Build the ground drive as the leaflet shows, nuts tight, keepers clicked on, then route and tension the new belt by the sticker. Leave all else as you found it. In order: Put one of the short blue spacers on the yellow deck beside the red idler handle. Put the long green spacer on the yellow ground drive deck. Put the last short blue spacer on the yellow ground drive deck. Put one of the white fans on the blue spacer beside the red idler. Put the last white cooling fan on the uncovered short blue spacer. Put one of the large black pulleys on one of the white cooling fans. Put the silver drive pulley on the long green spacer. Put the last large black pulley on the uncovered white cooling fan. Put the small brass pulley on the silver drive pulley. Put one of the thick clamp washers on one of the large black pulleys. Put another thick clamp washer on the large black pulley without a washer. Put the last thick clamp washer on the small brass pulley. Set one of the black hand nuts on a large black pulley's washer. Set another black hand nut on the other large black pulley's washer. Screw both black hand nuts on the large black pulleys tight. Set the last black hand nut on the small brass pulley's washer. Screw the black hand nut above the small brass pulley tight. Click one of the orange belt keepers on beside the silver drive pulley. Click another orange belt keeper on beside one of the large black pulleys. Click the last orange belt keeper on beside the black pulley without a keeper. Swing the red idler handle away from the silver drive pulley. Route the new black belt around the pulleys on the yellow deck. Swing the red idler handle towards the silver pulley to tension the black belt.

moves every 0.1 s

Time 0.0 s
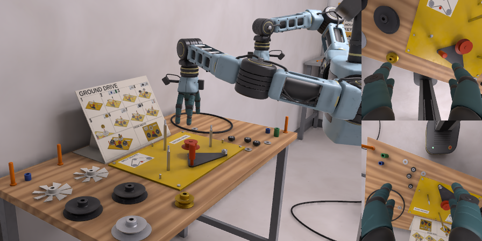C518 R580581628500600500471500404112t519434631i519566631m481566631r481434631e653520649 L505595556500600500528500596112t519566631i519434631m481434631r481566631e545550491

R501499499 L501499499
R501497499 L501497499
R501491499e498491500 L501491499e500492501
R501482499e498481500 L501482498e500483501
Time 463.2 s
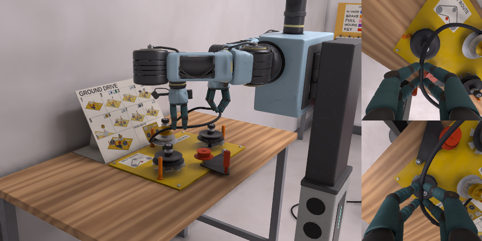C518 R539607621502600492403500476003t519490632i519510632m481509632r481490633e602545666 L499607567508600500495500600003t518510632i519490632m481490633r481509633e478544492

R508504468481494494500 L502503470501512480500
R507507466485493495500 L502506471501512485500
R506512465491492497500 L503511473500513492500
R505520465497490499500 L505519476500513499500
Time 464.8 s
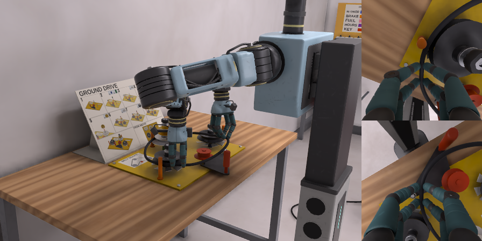C518 R542626596509598483410500457003t519490632i519510632m481509632r481490633e588556661 L498636551504600500509500600003t518510632i519490632m481490633r481509633e482555481

R512501501493506497500 L504504501500479499500
R512501505492507497500 L505501503500477496500
R512501508492508497500 L506500504501476495500
R511500510492507497500 L506499504502476495500
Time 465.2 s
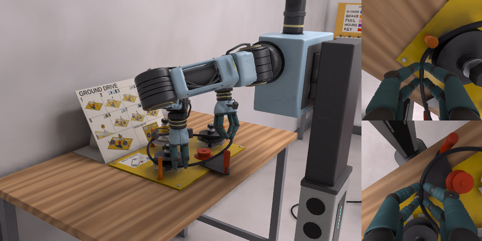C518 R546626597510596473407500464003t519490632i519510632m481509632r481490633e594557663 L499637552507600501483500599003t518510632i519490632m481490632r481509633e482556481

R510500510493507497500 L506499504502477495500
R508500509494505498500 L506499504503478493500
R505500509494503498500 L506499505505478492500
R502500510494502498500 L506498505506478492500
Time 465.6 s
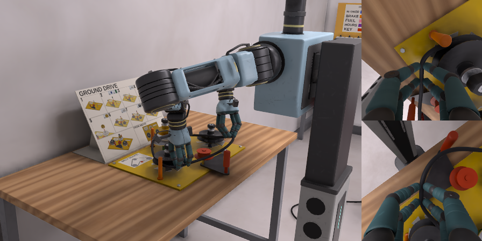C518 R548627600511593465405500470003t519490632i519510632m481509632r481490633e601557665 L501637554513599507457499590003t518510632i519490632m481490632r481509633e483557478

R500500510494502498500 L506498505506478492500
R500500510494502498500 L507498505506478492500
R500500510495501498500 L507498506506478491500
R500500509495501498500 L507498505506480492500
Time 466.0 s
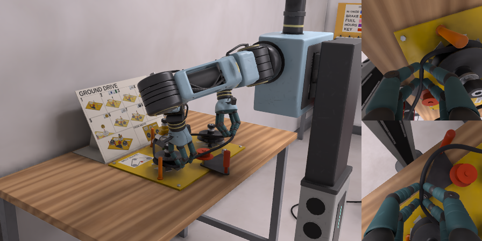C518 R548627603512590458404500472003t519490632i519510632m481509632r481490633e605558665 L503636556519596518435499576003t518510632i519490632m481490632r481509633e485557474

R500500508496501499500 L506498505505483493500
L505499502503489496500
R501500502
L503500500501498499500
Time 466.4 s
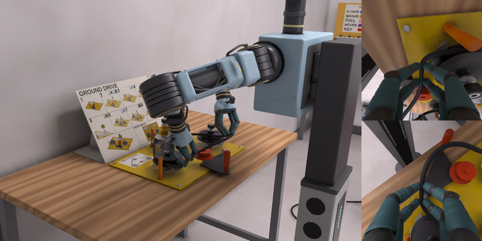C518 R548627605512588455404500473003t519490632i519510632m481509632r481490633e606558665 L504636558522594526424500565003t518510632i519490632m481490632r481509633e486558472

hold
hold
hold
hold
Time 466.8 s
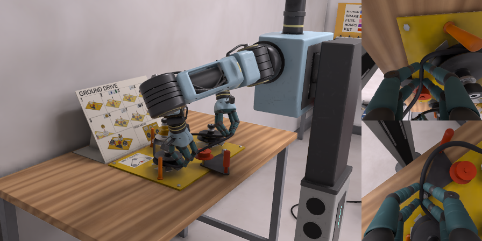C518 R548627605512588455404500473003t519490632i519510632m481509632r481490633e606558665 L504636558522594527424500565003t518510632i519490632m481490632r481509633e486558472

R499500502499497499500 L505496503503497498500
R497500505499494499500 L508493507506492496500
R494501507498490499500 L511490511509488493500
R492501509498488499500 L513488514511486492500
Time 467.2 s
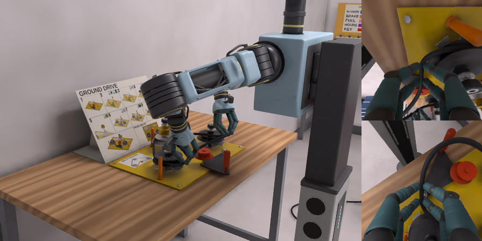C518 R547627607516588455406500467003t519490632i519510632m481509632r481490633e604559665 L506634560523591533419499559003t518510632i519490632m481490632r481509633e487557470

R489501510498486499500 L515487518511487492500
R486501510499485499500 L515486521509489494500e498500503
R483501511499483499500e471499492 L515486525506493496500
R480500511500482500500 L513486528504496498500
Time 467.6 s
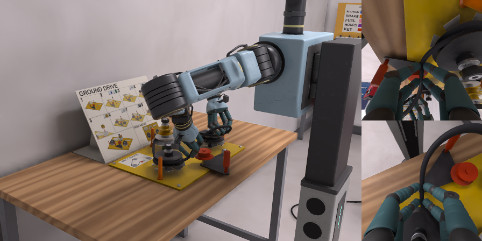C518 R542627610525586456413500451003t519490632i519510632m481509632r481490633e597559663 L510630567525585546412500548003t518510632i519490632m481490632r481509633e487558470

R478500513500482500500 L511487531502497499500
R477500512500482500500 L510488532
R477500513500480500500 L511489532500501500500
R477499513501478501500 L511490531499505501500
